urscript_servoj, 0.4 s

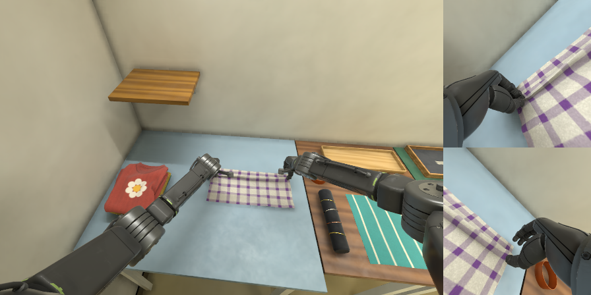R joints 67 32 -103 64 42 -33 64, 641 -213 54, 2 0 -100, 100 2 2, 30, tips 13 18 104, 18 60 106, 3 61 105, -11 61 102, -24 63 92. L joints 38 3 -39 49 2 -48 38, 639 80 15, 2 0 -100, -100 -2 -2, 0, tips 13 -35 104, 18 -43 106, 4 -40 105, -11 -38 102, -23 -40 92. Torso joints 834. Base. Camera 135 6 706, 69 6 -72, 9 -100 0
servoj([1.1775, 0.5639, -1.8031, 1.1210, 0.7289, -0.5796, 1.1235]) # right
rq_move(160) # right
set_thumb([0.013, 0.018, 0.104]) # right
set_index([0.018, 0.060, 0.106]) # right
set_middle([0.003, 0.061, 0.105]) # right
set_ring([-0.011, 0.061, 0.102]) # right
set_little([-0.024, 0.063, 0.092]) # right
servoj([0.6649, 0.0465, -0.6735, 0.8571, 0.0338, -0.8359, 0.6692]) # left
rq_move(255) # left
set_thumb([0.013, -0.035, 0.104]) # left
set_index([0.018, -0.043, 0.106]) # left
set_middle([0.004, -0.040, 0.105]) # left
set_ring([-0.011, -0.038, 0.102]) # left
set_little([-0.023, -0.040, 0.092]) # left
set_torso([0.834])
set_base([0.000, 0.000, 0.0000])

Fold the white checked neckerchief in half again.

servoj([1.1351, 0.4997, -1.8028, 0.9899, 0.7520, -0.5157, 1.0873]) # right
rq_move(162) # right
set_thumb([0.012, 0.018, 0.104]) # right
set_index([0.019, 0.061, 0.105]) # right
set_middle([0.003, 0.060, 0.105]) # right
set_ring([-0.011, 0.060, 0.103]) # right
set_thumb([0.020, -0.073, 0.078]) # left
set_index([0.015, -0.017, 0.091]) # left
set_middle([0.004, -0.028, 0.098]) # left
set_base([0.000, 0.000, -0.0002])
